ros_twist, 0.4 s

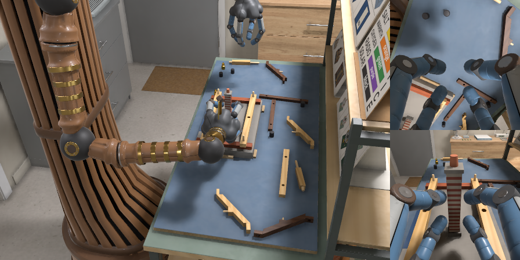R 533 -64 139, 1 98 -19, 71 -14 -69, 43, tips 0 -31 178, 32 0 179, 1 32 178, -31 0 178. L 542 344 220, 0 0 -100, 25 97 0, 45, tips 0 33 179, 32 0 179, 0 -32 178, -33 0 178. Base. Camera 759 -1334 1052, -21 76 -61, 97 22 -5

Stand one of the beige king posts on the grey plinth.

right_twist: {linear: {x: 0.136, y: -0.152, z: 0.012}, angular: {x: -0.71, y: -0.11, z: 0.03}}
right_gripper: {position: 0.031}
right_thumb: {thumb_x: 0.000, thumb_y: 0.016, thumb_z: -0.006}
right_index: {index_x: -0.024, index_y: 0.000, index_z: -0.011}
right_middle: {middle_x: 0.000, middle_y: -0.023, middle_z: -0.011}
right_ring: {ring_x: 0.023, ring_y: 0.000, ring_z: -0.011}
left_twist: {linear: {x: 0.001, y: -0.002, z: 0.000}, angular: {x: 0.00, y: 0.00, z: 0.00}}
left_gripper: {position: 0.045}
left_thumb: {thumb_x: 0.000, thumb_y: 0.000, thumb_z: 0.000}
left_index: {index_x: 0.000, index_y: 0.000, index_z: 0.000}
left_middle: {middle_x: 0.000, middle_y: 0.000, middle_z: 0.000}
left_ring: {ring_x: 0.000, ring_y: 0.000, ring_z: 0.000}
cmd_vel: {linear: {x: 0.000, y: 0.000}, angular: {z: 0.000}}
